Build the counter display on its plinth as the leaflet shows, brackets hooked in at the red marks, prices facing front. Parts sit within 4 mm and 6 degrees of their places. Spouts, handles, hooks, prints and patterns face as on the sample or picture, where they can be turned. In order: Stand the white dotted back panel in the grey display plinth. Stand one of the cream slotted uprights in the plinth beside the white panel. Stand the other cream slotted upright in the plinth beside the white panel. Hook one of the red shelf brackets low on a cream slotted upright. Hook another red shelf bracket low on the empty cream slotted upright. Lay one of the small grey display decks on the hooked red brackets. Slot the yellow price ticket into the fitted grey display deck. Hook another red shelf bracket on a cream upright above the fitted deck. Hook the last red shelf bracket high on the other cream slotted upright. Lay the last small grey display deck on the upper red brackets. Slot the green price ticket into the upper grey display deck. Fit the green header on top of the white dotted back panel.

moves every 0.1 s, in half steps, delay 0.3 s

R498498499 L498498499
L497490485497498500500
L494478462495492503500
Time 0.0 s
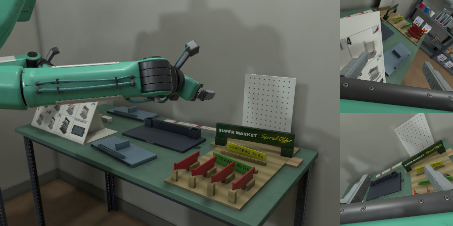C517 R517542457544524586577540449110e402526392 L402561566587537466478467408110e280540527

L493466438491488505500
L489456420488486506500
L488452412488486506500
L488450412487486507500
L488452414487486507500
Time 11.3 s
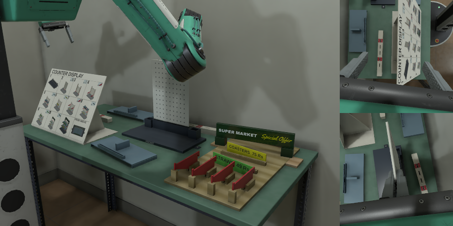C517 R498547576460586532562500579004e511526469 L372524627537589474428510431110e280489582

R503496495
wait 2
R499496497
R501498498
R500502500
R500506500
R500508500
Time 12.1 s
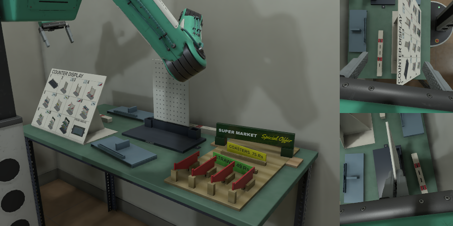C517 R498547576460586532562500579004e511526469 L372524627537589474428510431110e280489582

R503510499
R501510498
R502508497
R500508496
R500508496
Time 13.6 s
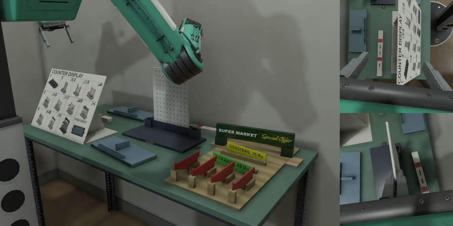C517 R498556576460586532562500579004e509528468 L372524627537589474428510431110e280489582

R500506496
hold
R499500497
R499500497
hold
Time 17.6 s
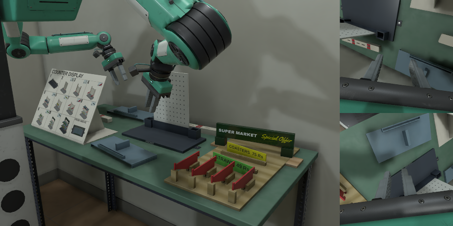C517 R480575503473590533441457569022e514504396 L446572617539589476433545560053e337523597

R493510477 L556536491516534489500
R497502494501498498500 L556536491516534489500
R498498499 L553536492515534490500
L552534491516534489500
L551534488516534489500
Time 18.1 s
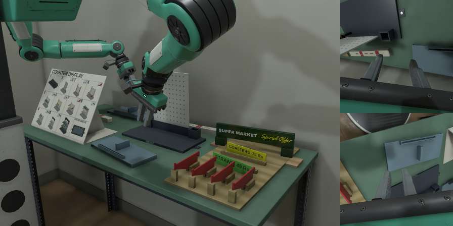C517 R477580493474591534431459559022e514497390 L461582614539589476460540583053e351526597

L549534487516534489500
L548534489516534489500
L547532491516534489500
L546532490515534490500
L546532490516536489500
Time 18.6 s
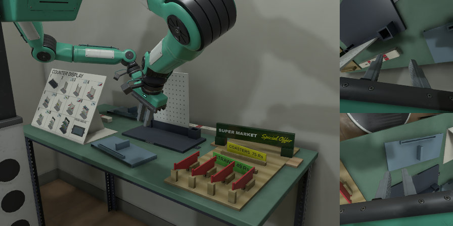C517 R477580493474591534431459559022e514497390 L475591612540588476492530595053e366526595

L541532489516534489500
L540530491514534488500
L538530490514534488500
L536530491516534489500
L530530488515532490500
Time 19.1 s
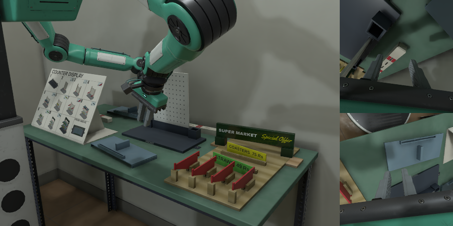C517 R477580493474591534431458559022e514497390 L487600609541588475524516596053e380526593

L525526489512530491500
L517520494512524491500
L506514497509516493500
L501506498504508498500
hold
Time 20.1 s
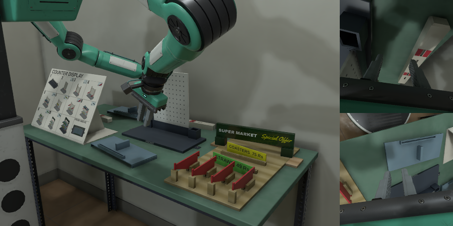C517 R477580493474591534431458559022e514497390 L496609607541587474554500584053e394524588

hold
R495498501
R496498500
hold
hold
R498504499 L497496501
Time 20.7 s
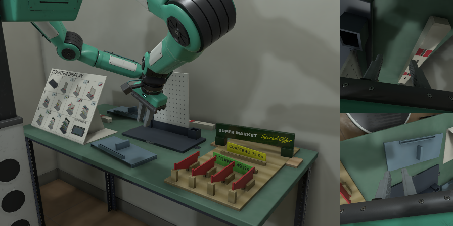C517 R477580493474591534431458559022e514498390 L495609607541587474554500584053e393524588

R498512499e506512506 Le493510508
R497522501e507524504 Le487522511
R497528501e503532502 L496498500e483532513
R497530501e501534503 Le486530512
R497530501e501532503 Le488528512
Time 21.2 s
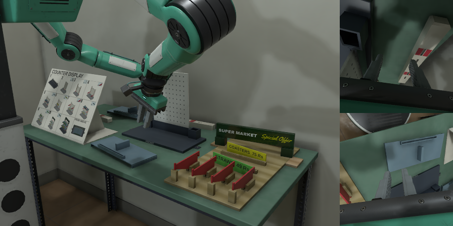C517 R477583493474591534431459559022e514500391 L495609607541587474554500584053e391526589

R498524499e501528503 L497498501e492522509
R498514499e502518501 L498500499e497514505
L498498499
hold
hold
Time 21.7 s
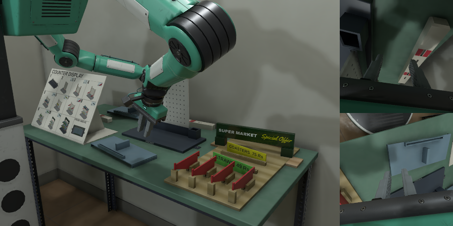C517 R477590493474591534431458559022e515507391 L495609607541587474554500584053e388533592

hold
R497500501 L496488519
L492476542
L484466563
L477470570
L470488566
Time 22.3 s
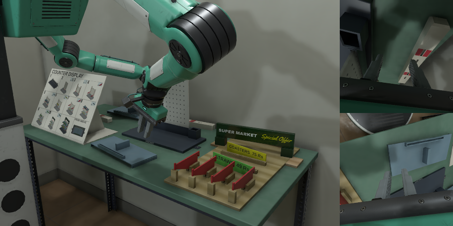C517 R477590493474591534431458559022e514507391 L495607609541587474554500584053e388532594

L464512553
L472528537
L490534522501498498500
L504542505
L507550495
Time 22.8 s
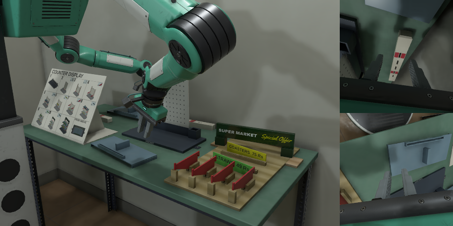C517 R477590493474591534431458559022e514507391 L489605625541587473554500584053e387528598

L508546491502500501500
L507538492
L503522495
hold
hold
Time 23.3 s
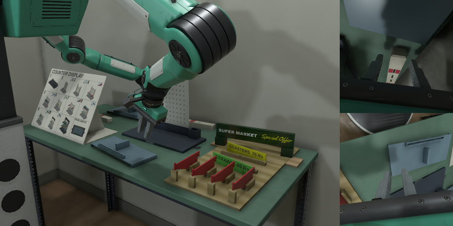C517 R477590493474591534431458559022e514507391 L490616626542587474553500585053e398528593

hold
L496498500500500500460
L497498501500500500460
L498496499500500500462
hold
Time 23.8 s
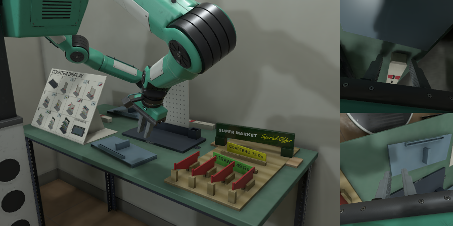C517 R477590493474591534431458559022e514507391 L490619626542587474553499585049e399527592

L498492499
L493474500508504502500
L490452501516508505500
L484434500524514507500
L483418502530516508500e442488543
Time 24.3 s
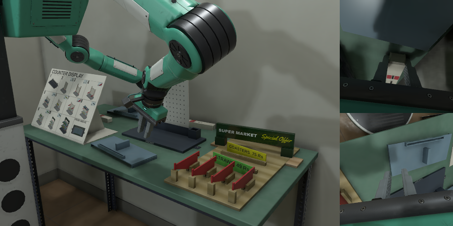C517 R477590493474591534431458559022e514507391 L490618626541588475553499585029e397528593

L485412503533516508500e450478545
L484414504531516507500e461476540
L484420504529516506500e471478534
L484420507530516504500e476476532
L485424505530518504500e478476529
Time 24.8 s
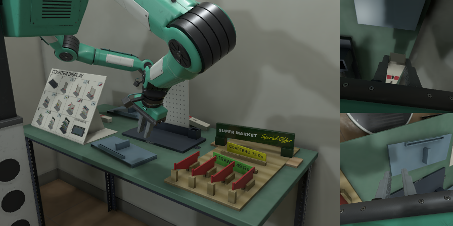C517 R477590493474591534431458559022e514507391 L487601627529596496564484575029e383525603

L485426505530518504500e482474527
L484432504530520504500e483474525
L484434504530520504500e483474525
L483438502530522504500
L483438502528522503500
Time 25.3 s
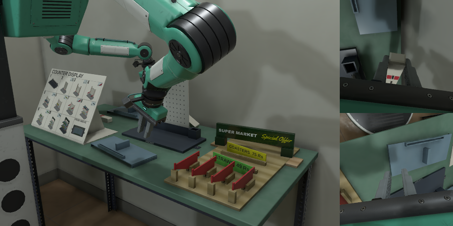C517 R477590493474591534431458559022e514507391 L483582629522595522576469557029e378518611

L482434499527522505500
L482424499527522505500
L482414494528524503500
L482410492527526502500
L484412488526526504500
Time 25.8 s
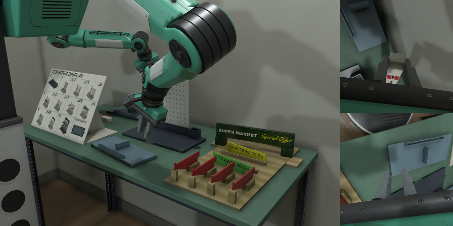C517 R477590493474591534431458559022e514507391 L479566629521587544588463530029e374511617

L485418486526526504500
L485434482526526504500
L484448479527528505500
L487460471526528506500
L490470466525528505500
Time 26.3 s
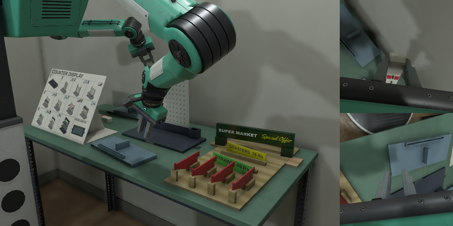C517 R477590493474591534431458559022e514507391 L475545627529575559593465499029e370502623

L493474461524528507500
L494478455524530507500
L500482444523530509500
L504486438524528510500
L510490427524528510500
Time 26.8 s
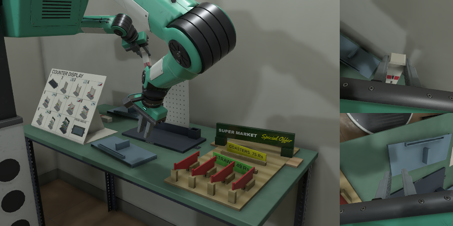C517 R477590493474591534431458559022e514507391 L472537619540562568592476468029e368498625

L516494421522526510500
L516498428518522508500e550500490
L514500445515516506500
L507500469508508502500
hold
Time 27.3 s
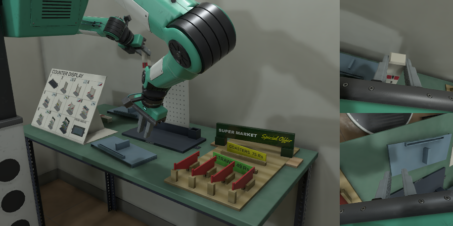C517 R477590493474591534431458559022e514507391 L475535602551552569582495443029e378497623

hold
L495496501501500498500
hold
hold
L498498499
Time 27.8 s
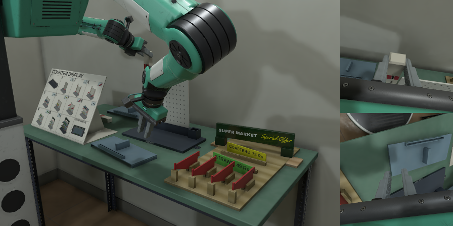C517 R477590493474591534431458559022e515507391 L477536596554549568579500438029e381498622

L498500499
L500504500503500499500
L500508500
L498508499
L496508500
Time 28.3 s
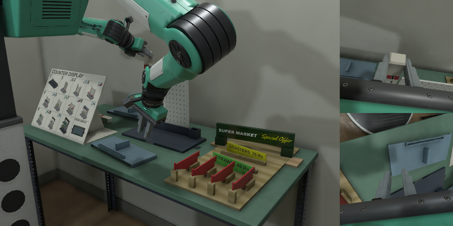C517 R477590493474591534431458559022e515507391 L478536596554548569579500438029e381498622

L496508500
L496510500
L496514500
L497520501
L498526503
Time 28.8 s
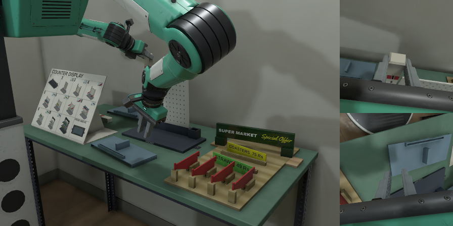C517 R476590493474591534431458559022e514507391 L478538596554548569579500438029e381499621

L499498502
L498498503
hold
L496498500501500498500
hold
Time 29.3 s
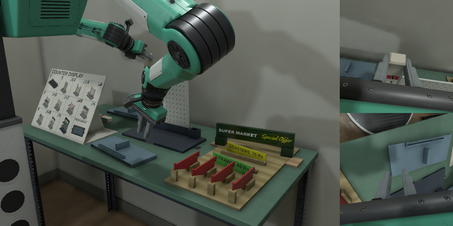C517 R477590494474591534431458559022e514508391 L478538596554548569579500438029e382499621

hold
L496496500
L496492500
L496486500499500502500
L496482500
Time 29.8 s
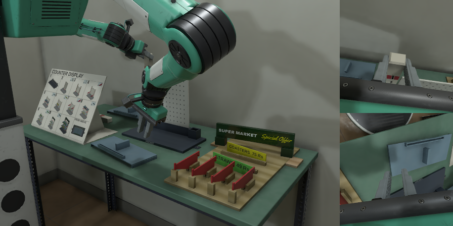C517 R477590493474591534431458559022e515507391 L478538596554548569579500438029e381499621

L494482499
hold
hold
hold
hold
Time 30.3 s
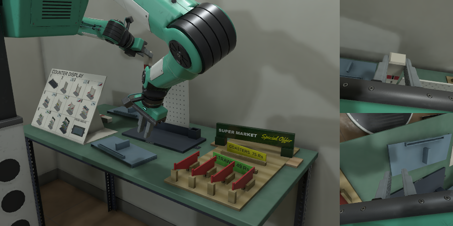C517 R477590493474591534431458559022e515507391 L477536596554549569579500438029e381498622

L497500501
L497504505501502498500
L496506507
L497506505
L497506501
L498508499
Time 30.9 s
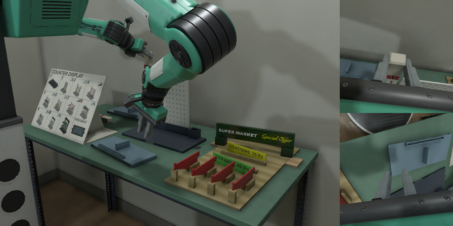C517 R477590493474591534431458559022e515507391 L477537598555548569578500438029e380498622

L497508498
L496508500
L496508500
L497508501
L498508499
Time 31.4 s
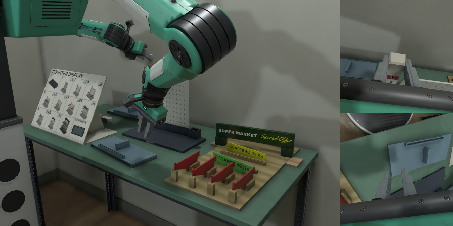C517 R477590493474591534431458559022e515507391 L477540598554549568578500438029e380499622

L498508499
L498508499
L498508499504500498500
L497506501
L497506501
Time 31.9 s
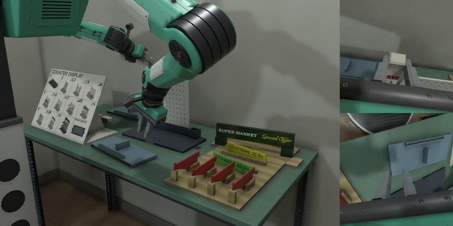C517 R477590493474591534431458559022e515507391 L477543598554549568578500438029e379501621

L497506501
L497508501
L497508501
L497508501
L497504501
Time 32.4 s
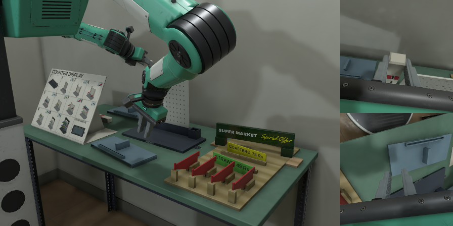C517 R477590493474591534431458559022e515507391 L477546598554549568578500438029e379502620

L497498501
hold
hold
L499498502501500498513
hold
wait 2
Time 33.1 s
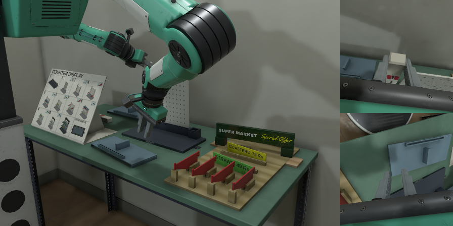C517 R477590493474591534431458559022e515507391 L477548598554549568578500438029e379503620

L492488493
L483466481500500500500
L476452463499502502500
L467452441499504502500
L465460433499504502500
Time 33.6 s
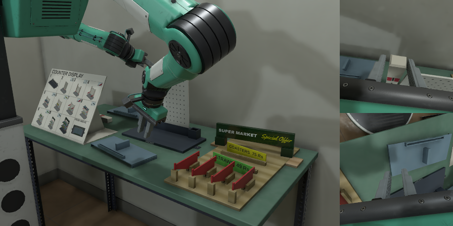C517 R477590493474591534431458559022e515507391 L477546597554548569578500438042e379502620

L468472440499504502500e521502492
L479484457
L489492480
L496498495
hold
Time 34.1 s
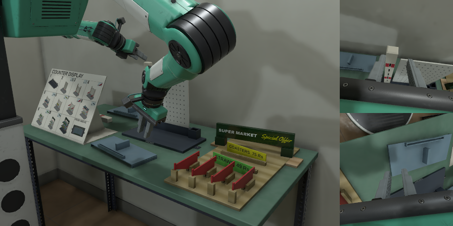C517 R477590493474591534431458559022e514507391 L469536582556550566576501435042e383502619

hold
hold
hold
hold
hold
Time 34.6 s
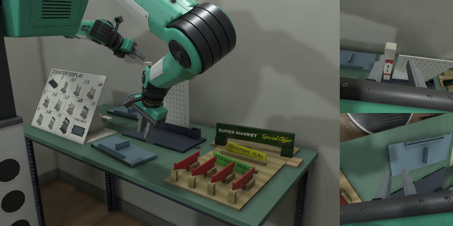C517 R477590493474591534431458559022e514507391 L469536581556550566576501435042e384503619

hold
hold
hold
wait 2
B500503507
B499509521
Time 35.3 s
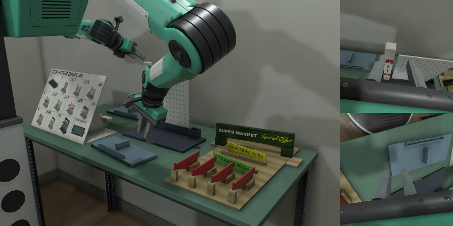C517 R477590493474591534431458559022e514507391 L469536581556550566576501435042e384503619

L495498501 B498517538
B498524553
B498529563
B497531570
B496532572
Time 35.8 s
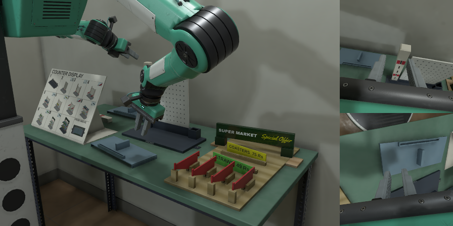C517 R470590505471590531425458552022e517508407 L454536591549550571582501443042e365503621

B496531571
B497528564
B497524555
B498518541
B499511525
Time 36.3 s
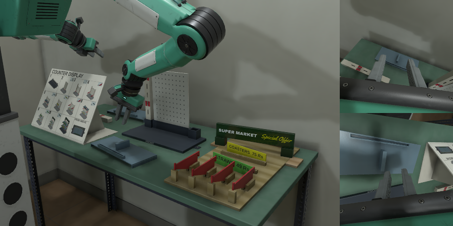C517 R447590532465591523415459532022e518507448 L410536612530550581594501465042e317503618

hold
hold
hold
hold
hold
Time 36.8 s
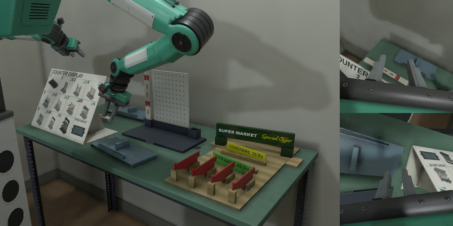C517 R438590539463591520412459525022e516507461 L395536616523550583596501473042e302503614

hold
hold
hold
hold
hold
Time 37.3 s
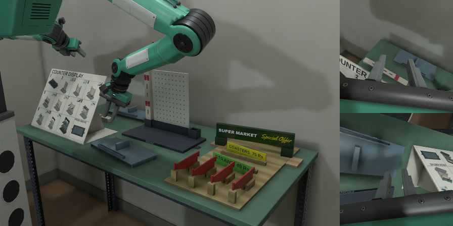C517 R439590539463591520412458525022e516507461 L395536616523550583596501473042e302503614

R504510524504490499531
R513522550509480496500
R519530572513470494500
R519528582516466491500
R518524595518464490500
